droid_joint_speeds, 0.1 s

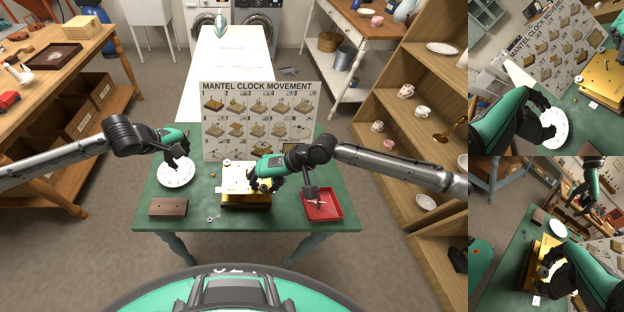R joints 49 55 -77 112 77 -45 -28, 368 -91 969, 1 -1 -100, 23 97 -1, 30, tips 15 24 125, 23 69 125, 6 69 125, -10 41 61, -21 39 55. L joints 42 62 -62 123 39 -59 44, 427 162 1032, 1 0 -100, -94 33 -1, 34, tips 15 -22 125, 23 -71 126, 6 -71 125, -10 -40 66, -22 -39 59. Torso joints 436. Base. Head 0 52. Camera 77 0 1489, 62 0 -78, 0 -100 0

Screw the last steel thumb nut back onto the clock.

[0.22, -0.57, 0.05, -0.81, 0.92, -1.17, -2.16, 0.69, 0.000, 0.000, 0.000, 0.000, 0.000, 0.000, 0.000, 0.000, 0.000, 0.000, -0.001, 0.019, 0.000, 0.000, 0.000, 0.00, 0.00, 0.00, 0.00, -0.01, 0.00, 0.00, 0.64, 0.000, 0.000, 0.000, 0.000, 0.000, 0.000, 0.000, 0.000, 0.000, 0.000, 0.000, 0.000, 0.000, 0.000, 0.000, 0.001, 0.000, 0.000, 0.00, 0.00, 0.00]
